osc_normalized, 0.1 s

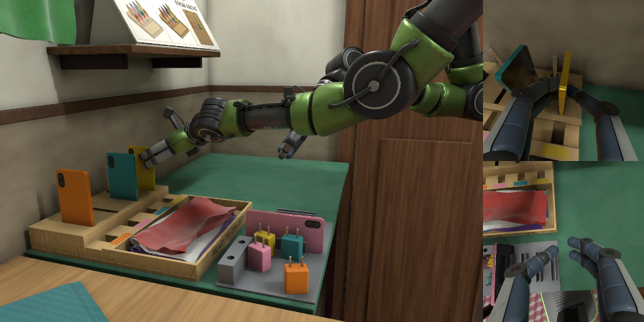R 416 -139 157, 53 -14 -84, -26 -97 0, 14, tips 0 -16 145, 12 15 147, -12 16 147. L 750 -161 127, 86 -12 -49, -16 -99 -4, 2, tips 0 11 144, 12 -8 146, -12 -9 146. Base. Camera 467 710 350, 6 -97 -25, -100 -6 -1

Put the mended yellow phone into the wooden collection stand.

[0.000, 0.000, 0.000, 0.000, 0.000, 0.000, 0.78, 0.000, 0.000, 0.000, 0.000, 0.000, 0.000, 0.000, 0.000, 0.000, 0.000, 0.000, 0.000, 0.000, 0.000, 0.000, 1.00, 0.000, 0.000, 0.000, 0.000, 0.000, 0.000, 0.000, 0.000, 0.000, 0.000, 0.000, 0.000]
